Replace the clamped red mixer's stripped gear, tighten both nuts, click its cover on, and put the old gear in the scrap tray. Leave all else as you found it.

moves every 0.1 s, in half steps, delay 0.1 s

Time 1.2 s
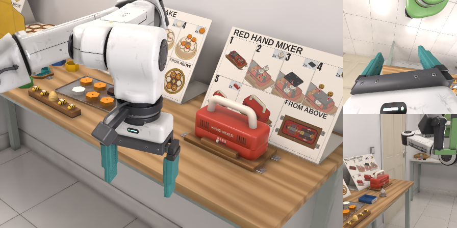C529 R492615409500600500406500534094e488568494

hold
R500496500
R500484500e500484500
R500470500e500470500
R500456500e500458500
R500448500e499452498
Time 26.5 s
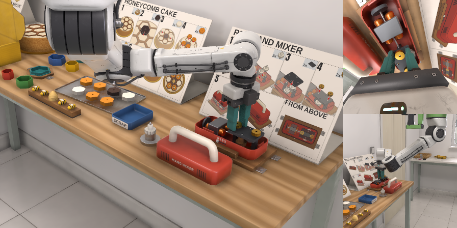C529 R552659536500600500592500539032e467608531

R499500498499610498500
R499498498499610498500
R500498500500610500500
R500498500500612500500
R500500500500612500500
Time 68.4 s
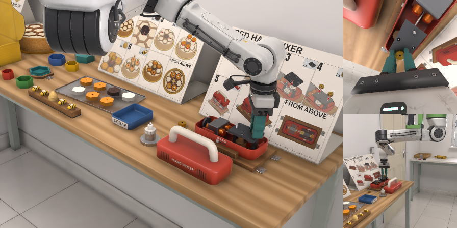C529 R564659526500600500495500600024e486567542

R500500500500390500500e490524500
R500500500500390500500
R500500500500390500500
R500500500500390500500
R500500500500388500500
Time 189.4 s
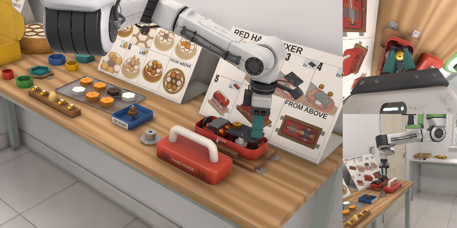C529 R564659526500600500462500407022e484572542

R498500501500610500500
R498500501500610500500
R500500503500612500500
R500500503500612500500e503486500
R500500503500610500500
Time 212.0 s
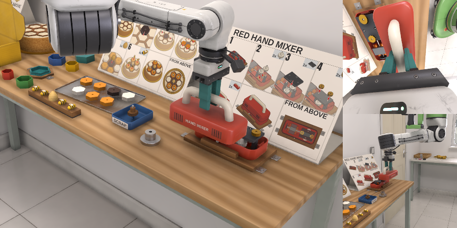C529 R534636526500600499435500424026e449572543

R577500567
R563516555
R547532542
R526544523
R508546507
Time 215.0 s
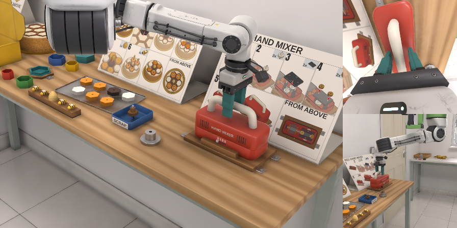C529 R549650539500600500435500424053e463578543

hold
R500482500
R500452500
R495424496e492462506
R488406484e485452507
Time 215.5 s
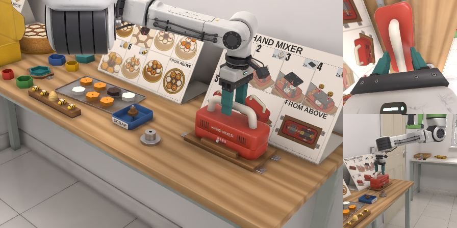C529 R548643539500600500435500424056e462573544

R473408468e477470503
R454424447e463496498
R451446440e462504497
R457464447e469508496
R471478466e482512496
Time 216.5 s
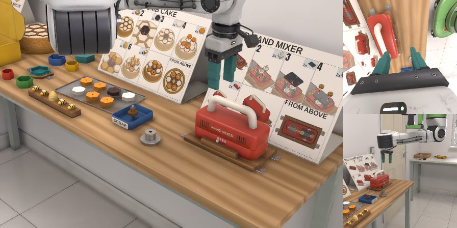C529 R537621525500600500435500424056e453571544

hold
hold
hold
hold
hold
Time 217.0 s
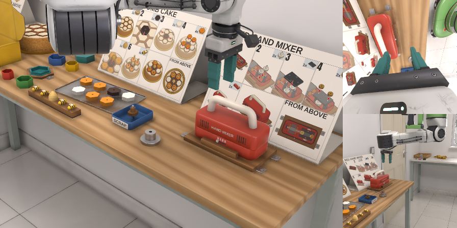C529 R537621525500600500435500424056e453571544

hold
hold
hold
hold
hold
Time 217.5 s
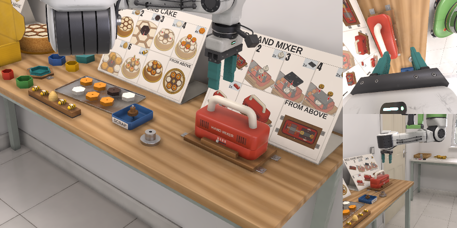C529 R537621525500600500435500424056e453571544

done
